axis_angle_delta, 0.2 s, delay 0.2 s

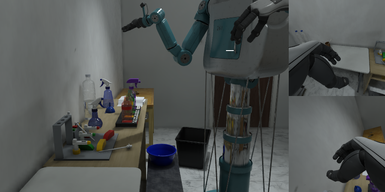R 449 -478 1302, 85 -36 -37, -39 -92 0, 33, tips 15 23 124, 21 71 125, 4 71 125. L 444 429 1232, 10 -52 -85, -98 -17 -1, 50, tips 15 -14 124, 24 -79 125, 6 -79 125. Base. Camera 995 956 1225, -41 -89 -21, -90 43 -2

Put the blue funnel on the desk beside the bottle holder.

right position: 0.0 0.0 -4.1; gripper: 3.4; thumb: 0.0 0.0 0.0; index: 0.0 0.0 0.0; middle: 0.0 0.0 0.0
left position: 0.0 0.0 -4.1; gripper: 5.0; thumb: 0.0 0.0 0.0; index: 0.0 0.0 0.0
base: 0.0 0.0 0.0
